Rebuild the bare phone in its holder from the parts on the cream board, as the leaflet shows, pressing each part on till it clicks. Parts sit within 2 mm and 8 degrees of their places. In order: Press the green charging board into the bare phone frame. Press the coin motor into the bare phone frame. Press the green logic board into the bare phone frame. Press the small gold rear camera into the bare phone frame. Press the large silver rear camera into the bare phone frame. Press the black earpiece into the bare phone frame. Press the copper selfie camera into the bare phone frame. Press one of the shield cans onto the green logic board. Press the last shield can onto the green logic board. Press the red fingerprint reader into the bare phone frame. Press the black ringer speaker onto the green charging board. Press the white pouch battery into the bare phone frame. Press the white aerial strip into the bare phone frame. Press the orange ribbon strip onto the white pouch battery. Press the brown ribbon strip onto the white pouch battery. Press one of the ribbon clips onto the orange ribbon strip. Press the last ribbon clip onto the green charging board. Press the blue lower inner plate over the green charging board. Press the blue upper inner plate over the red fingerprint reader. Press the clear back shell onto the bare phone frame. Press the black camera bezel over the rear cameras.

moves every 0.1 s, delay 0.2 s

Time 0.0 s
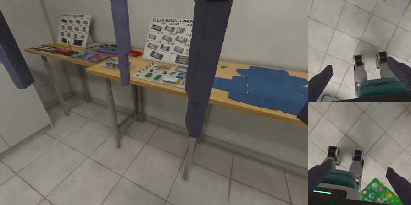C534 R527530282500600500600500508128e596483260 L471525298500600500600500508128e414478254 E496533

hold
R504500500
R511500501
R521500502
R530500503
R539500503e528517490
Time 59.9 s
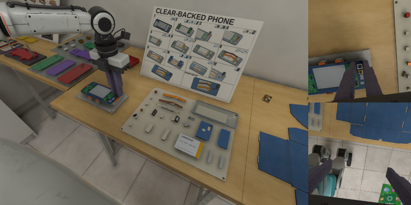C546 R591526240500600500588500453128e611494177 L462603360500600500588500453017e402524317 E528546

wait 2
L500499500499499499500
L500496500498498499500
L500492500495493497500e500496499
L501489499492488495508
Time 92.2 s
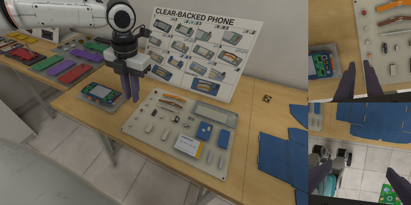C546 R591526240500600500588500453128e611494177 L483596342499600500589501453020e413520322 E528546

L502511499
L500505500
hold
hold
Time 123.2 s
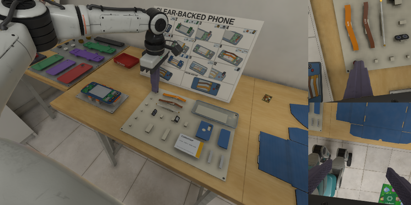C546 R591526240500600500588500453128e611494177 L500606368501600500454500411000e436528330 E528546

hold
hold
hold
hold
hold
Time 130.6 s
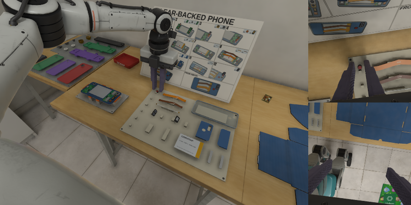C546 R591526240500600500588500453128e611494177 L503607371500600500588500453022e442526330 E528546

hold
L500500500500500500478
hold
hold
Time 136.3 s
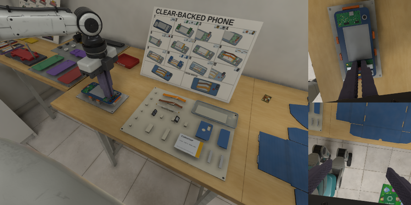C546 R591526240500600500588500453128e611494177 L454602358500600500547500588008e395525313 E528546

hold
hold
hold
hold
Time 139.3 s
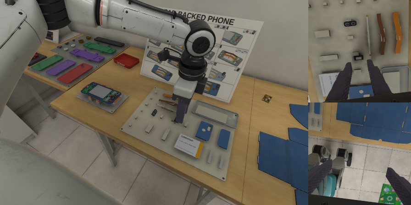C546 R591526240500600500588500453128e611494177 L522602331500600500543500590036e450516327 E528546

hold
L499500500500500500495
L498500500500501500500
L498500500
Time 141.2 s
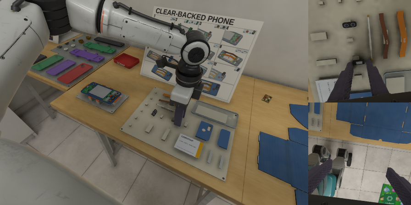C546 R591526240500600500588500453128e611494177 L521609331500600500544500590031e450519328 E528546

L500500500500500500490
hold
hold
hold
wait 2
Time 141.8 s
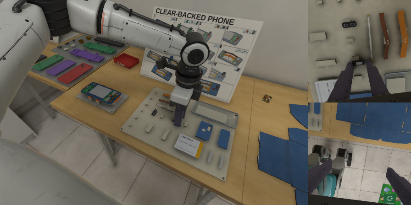C546 R591526240500600500588500453128e611494177 L521609331500600500544500590027e450519328 E528546

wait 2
L500498500
L500496500
L500493500
L500492500
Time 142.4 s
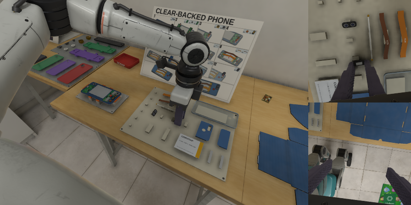C546 R591526240500600500588500453128e611494177 L521608331500600500544500590023e449519328 E528546

L501493500499500499500
L500495500498500497500
L498495500496500492500
L497496500494501488500
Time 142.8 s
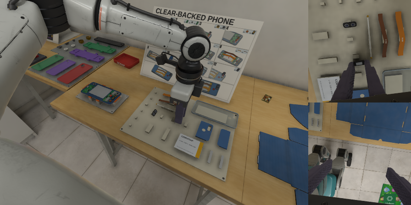C546 R591526240500600500588500453128e611494177 L521605331502600499543500590023e447518328 E528546

L495498500492501485500
L495499499492501485500e460514499
L495500499492501485500e464514497
L497501500492501485500
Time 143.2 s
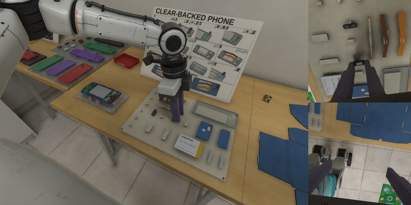C546 R591526240500600500588500453128e611494177 L519604331522597488545500589023e432523328 E528546

L497502500492501485500
L498502500493501485500
L500501500495501490500
L500501500498500495500
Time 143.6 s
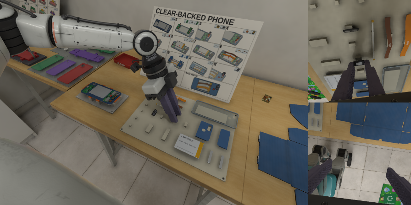C546 R591526240500600500588500453128e611494177 L518605331543587477546500589023e418531326 E528546

L500503500499500499500
L500505500
L500504500500500500500
L500503500500500500507
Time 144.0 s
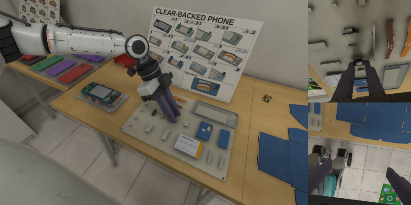C546 R591526240500600500588500453128e611494177 L518606331547585475547500588023e416533326 E528546

hold
hold
hold
hold
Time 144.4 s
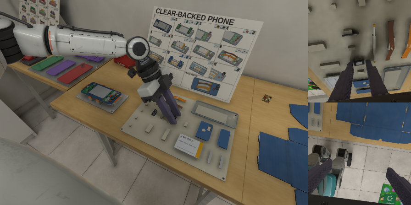C546 R591526240500600500588500453128e611494177 L518606331547585475547500588030e416534326 E528546

hold
L499498501
L498496501
L497494502
L496493502
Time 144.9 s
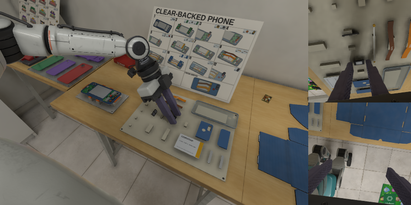C546 R591526240500600500588500453128e611494177 L518606331547585475547500588030e416533326 E528546

L497495502501501500500
L499497500502503500500
L500499500505507500500
L500499500509512501497
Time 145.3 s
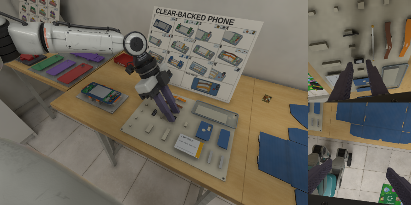C546 R591526240500600500588500453128e611494177 L517604332546585475548499588030e415533325 E528546

L500500500510515502500
L500500500510515502500
L499500501509514502500e508493502
L499499500509515502500
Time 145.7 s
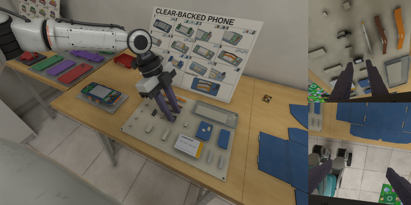C546 R591526240500600500588500453128e611494177 L517603332540589479565489575027e418531326 E528546

L500499500509515502500
L500499500508515502500
L500499501508515502500
L500500501508516503500
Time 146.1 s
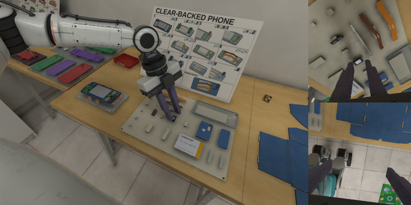C546 R591526240500600500588500453128e611494177 L516603332533593483581482556027e422529327 E528546

L500500500508516503500
L500499500507516503500
L500499500507516503500e512494502
L499500500506515503500
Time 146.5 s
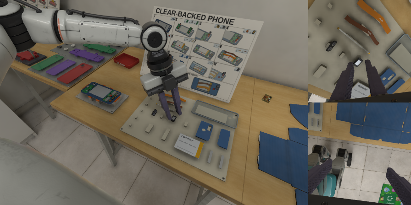C546 R591526240500600500588500453128e611494177 L516603332526596486591480536027e425528328 E528546

L499500499506516504500
L500500500506516504500
L501500500506516504500
L500500500505516504500
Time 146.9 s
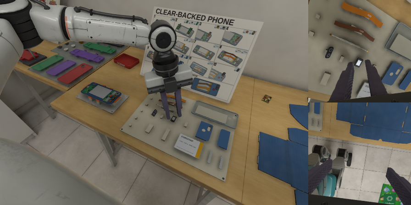C546 R591526240500600500588500453128e611494177 L516603332517598491598484507027e431526329 E528546

L500499500505517504500e511493500
L500499501505516504500
L500500500504516504500
L499500500504517505500
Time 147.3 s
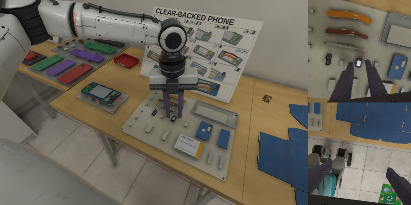C546 R591526240500600500588500453128e611494177 L516602332510599495598489484027e435524329 E528546

L499500500504517505500
L500500500503515505500
L500500500502510503500
L500500500501505501500
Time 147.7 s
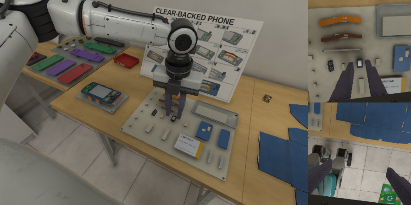C546 R591526240500600500588500453128e611494177 L516602332501600499590499457027e441523329 E528546

L500500500
hold
hold
L500503500500501500500
L501506500500502500500
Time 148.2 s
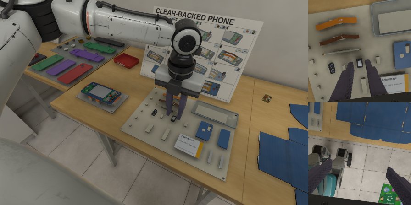C546 R591526240500600500588500453128e611494177 L516602332500600500588500453027e442522329 E528546

L501508500
L500509500
L499507500
L500504500
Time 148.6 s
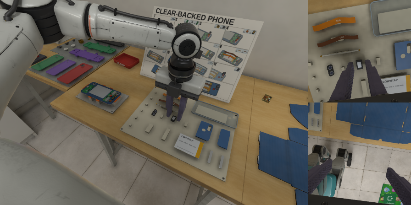C546 R591526240500600500588500453128e611494177 L516605332500600500588500452027e442524329 E528546

L500502500
hold
hold
L500500500500500500473
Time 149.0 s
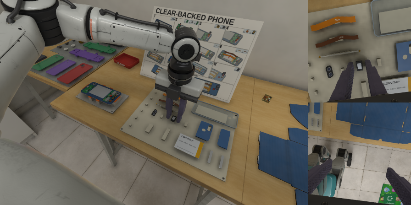C546 R591526240500600500588500453128e611494177 L516607332500600500588500452027e442525330 E528546

hold
hold
hold
hold
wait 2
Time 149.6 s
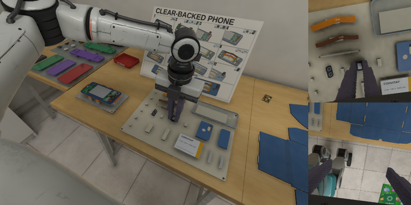C546 R591526240500600500588500453128e611494177 L516607332500600500588500452014e442525330 E528546

hold
L500493500
L499485500e500490498
L496476502
L490471504
L476473509
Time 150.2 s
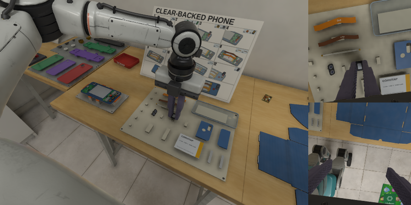C546 R591526240500600500588500453128e611494177 L515601332500600500588500452014e441521329 E528546

L462480515
L454489518e459499493
L450497519e457501490
L449500519
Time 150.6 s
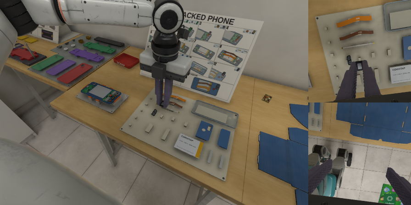C546 R591526240500600500588500453128e611494177 L501592338501600500588499452014e426519326 E528546

L449500519500499501500
L449500520
L449500520
L449500520
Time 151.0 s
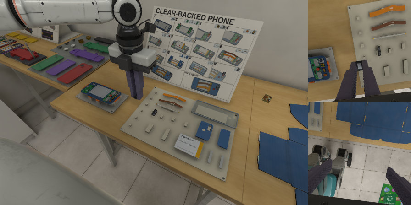C546 R591526240500600500588500453128e611494177 L478592347501600500588499452014e407523320 E528546

L450500520e472506482
L450500520500499501500
L449500520
L449501520
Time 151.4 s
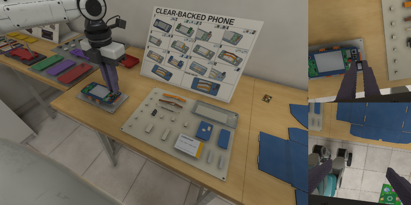C546 R591526240500600500588500453128e611494177 L459592354501600500588499453014e397526314 E528546

L450501519
L455504517
L462509515
L475514510
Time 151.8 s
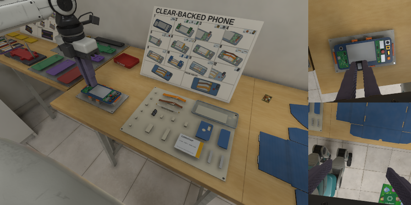C546 R591526240500600500588500453128e611494177 L435592363501600499588499453014e387531306 E528546

L487516506
L495512503
L499508501
hold
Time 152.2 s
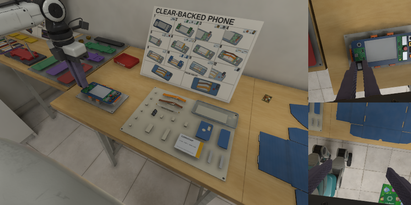C546 R591526240500600500588500453128e611494177 L427598366500600500588500453014e385533304 E528546

hold
hold
L500504500
L501507500
L501508501
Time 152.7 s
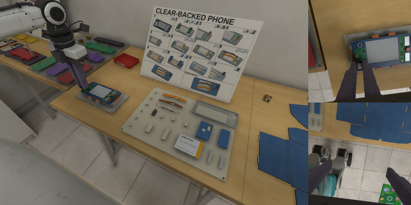C546 R591526240500600500588500453128e611494177 L427599367500600500588500453014e385533304 E528546

L500506501
L500506500
L500506500
L500508500
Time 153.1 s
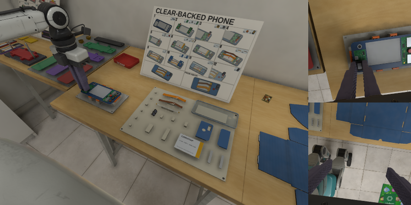C546 R591526240500600500588500453128e611494177 L427602367500600500588500453014e385533305 E528546

L500512500
hold
hold
hold
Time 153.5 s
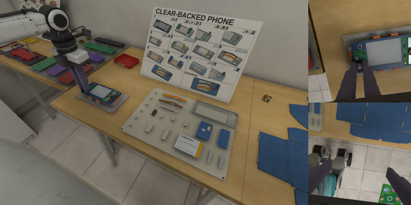C546 R591526240500600500588500453128e611494177 L427603367500600501588500453014e385534305 E528546

L500509500499500500510
L500507500499500500506
L500504500
L500502500
L500501500
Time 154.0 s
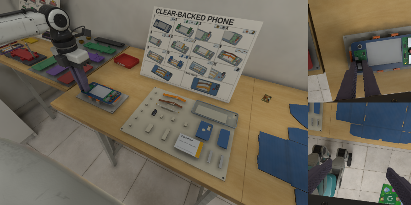C546 R591526240500600500588500453128e611494177 L427603367500600500588500453014e385534305 E528546

hold
hold
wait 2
L500494500500501500500
L501486499500503500500e500495499
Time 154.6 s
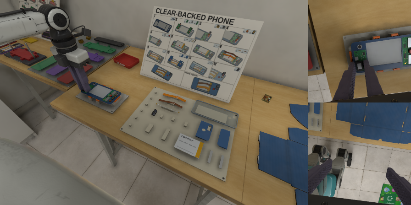C546 R591526240500600500588500453128e611494177 L427603367500600500588500453020e385534305 E528546

L507478495500509500500e501491500
L516475491500515500540e502494502
L528480483500518500540e504496504
L539489476500518500540e506495506
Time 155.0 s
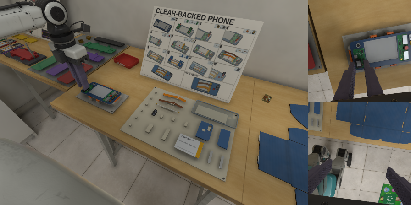C546 R591526240500600500588500453128e611494177 L429596365500600500583500445020e386531305 E528546

L545495472500518500540e509492508
L546499471499518500540e512492511
L546500471499518500534
L547500471499518500500
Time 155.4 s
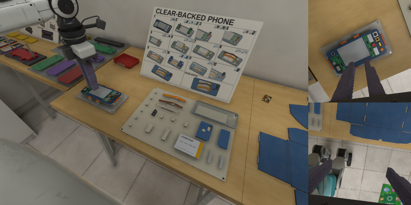C546 R591526240500600500588500453128e611494177 L447591355499600500565501424045e389528308 E528546

L547500471500518499500
L547500471500518499500
L547500471499518499500e530488518
L547500471499518499500e535487518
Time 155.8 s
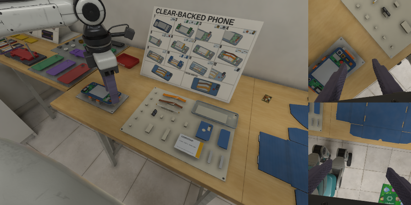C546 R591526240500600500588500453128e611494177 L465592344499600501545501411066e396526314 E528546

L547500471500518499500e537489517
L547501471500518499500e541490516
L547500471499518500500
L547500471499518499500
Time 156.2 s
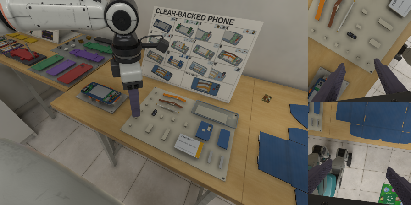C546 R591526240500600500588500453128e611494177 L485592331499600500519501402068e411521322 E528546

L546500471500518499500
L546500472500518499500e549494505
L546503472500518499500e550496502
L542508474500518499500e546501500
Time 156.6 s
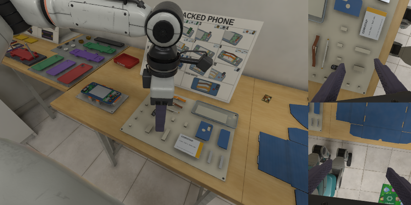C546 R591526240500600500588500453128e611494177 L508592317499600500488500401068e438517328 E528546

L531516481499518499500e534508500
L520522488500517499500
L509521495500511500500
L503516499500505499500
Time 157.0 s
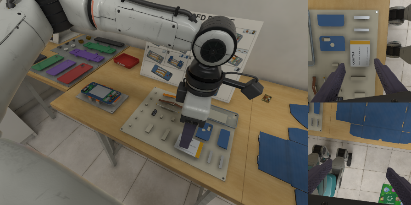C546 R591526240500600500588500453128e611494177 L524597307499600500461500408068e454520328 E528546

L500508500500502499500
hold
hold
L500503500
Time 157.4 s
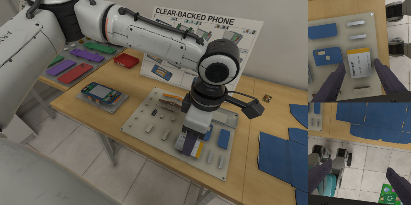C546 R591526240500600500588500453128e611494177 L526602306500600500454500411068e455522328 E528546

L500507500
L500509500
L500508500
L500506500
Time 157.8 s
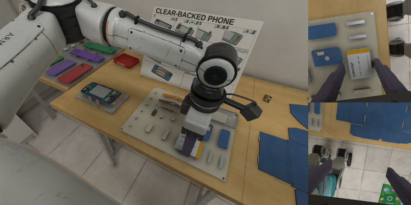C546 R591526240500600500588500453128e611494177 L526605306500600500454500411068e456523328 E528546

L500504500
L500502500
hold
L500500500500500500460
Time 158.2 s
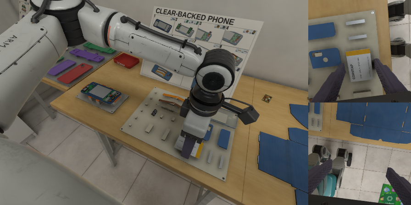C546 R591526240500600500588500453128e611494177 L526607306500600500454500411068e456524329 E528546

L500500500500500500460
L500500500500500500460
L500500500500500500460
L500500500500500500490
L500500500500500500490
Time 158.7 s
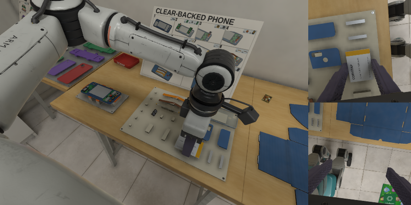C546 R591526240500600500588500453128e611494177 L526607306500600500454500411055e456524329 E528546

L500500500500500500490
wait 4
L500493500
L499485500
L496476502
L491471507e487483498
L478473516
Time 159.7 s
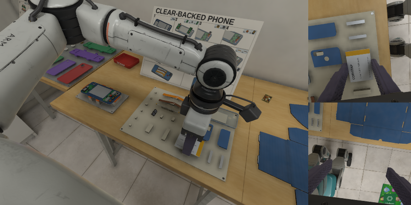C546 R591526240500600500588500453128e611494177 L525602306500600500454500411055e454522328 E528546

L466480524
L459489529
L456497531
L455500533e452505494
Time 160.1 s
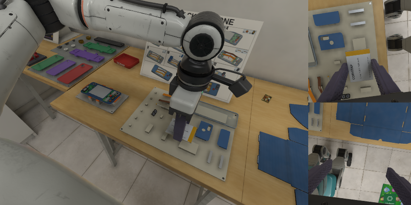C546 R591526240500600500588500453128e611494177 L514592314501600500454500411055e438519328 E528546

L455500533e455505491
L455500532e458508489
L455500532e460508487
L456500532e465507486
